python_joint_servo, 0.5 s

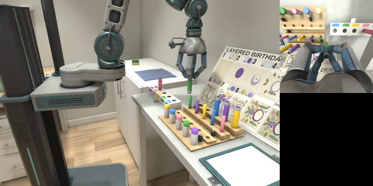R joints 17 -12 8 116 0 56 -64, 550 -80 171, 1 -1 -100, 51 86 0, 14, tips 0 -18 157, 17 0 157, 0 15 157, -15 0 157. Torso joints 593. Base. Camera 255 -813 406, 9 92 -38, 99 -11 -3
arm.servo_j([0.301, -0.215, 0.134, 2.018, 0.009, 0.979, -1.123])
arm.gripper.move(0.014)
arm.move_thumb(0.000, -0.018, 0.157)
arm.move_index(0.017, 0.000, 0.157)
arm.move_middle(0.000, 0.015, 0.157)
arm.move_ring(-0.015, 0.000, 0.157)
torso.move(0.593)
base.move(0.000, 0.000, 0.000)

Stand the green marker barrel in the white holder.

arm.servo_j([0.189, -0.277, -0.067, 2.314, 0.004, 0.893, -0.946])
arm.gripper.move(0.000)
arm.move_thumb(0.000, -0.007, 0.151)
arm.move_index(0.001, 0.000, 0.148)
arm.move_middle(0.000, -0.003, 0.147)
arm.move_ring(0.002, 0.000, 0.148)
